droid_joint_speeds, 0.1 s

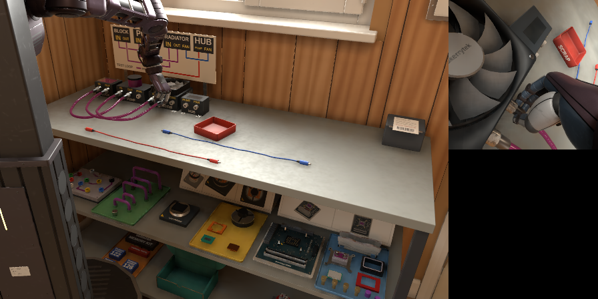R joints 72 38 -115 55 -88 70 -38, 498 -322 40, 11 33 -94, -53 -78 -34, 7, tips 10 29 104, 21 48 105, 5 49 107, -9 36 47, -18 35 43. Torso joints 734. Base. Camera -918 -447 592, 88 -8 -48, -9 -100 2

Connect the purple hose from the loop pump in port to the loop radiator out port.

[0.06, 0.20, -0.07, 0.49, -0.13, -0.06, 0.31, 1.00, 0.000, 0.000, 0.000, 0.000, 0.000, 0.000, 0.000, 0.000, 0.000, 0.000, 0.000, 0.000, 0.000, 0.000, 0.000, 0.000, 0.000, 0.000, 0.00]
